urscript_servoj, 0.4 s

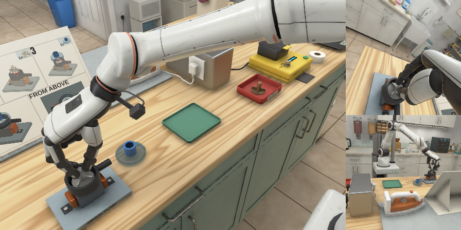R joints -21 21 92 30 49 -82, 626 353 127, 4 8 -100, 43 90 9, 4, tips 22 53 176, 34 78 178, 9 78 178, -15 61 80, -31 59 72. Torso joints 491. Base. Camera 177 494 617, 54 -55 -64, -72 -69 -2
servoj([-0.3749, 0.3581, 1.6101, 0.5190, 0.8560, -1.4269])
rq_move(248)
set_thumb([0.022, 0.053, 0.176])
set_index([0.034, 0.078, 0.178])
set_middle([0.009, 0.078, 0.178])
set_ring([-0.015, 0.061, 0.080])
set_little([-0.031, 0.059, 0.072])
set_torso([0.491])
set_base([0.000, 0.000, 0.0000])

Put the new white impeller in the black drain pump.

servoj([-0.3754, 0.3618, 1.6214, 0.5343, 0.8420, -1.4380])
rq_move(244)
set_thumb([0.021, 0.052, 0.176])
set_index([0.034, 0.079, 0.178])
set_middle([0.009, 0.080, 0.178])
set_ring([-0.014, 0.060, 0.080])
set_little([-0.030, 0.059, 0.072])
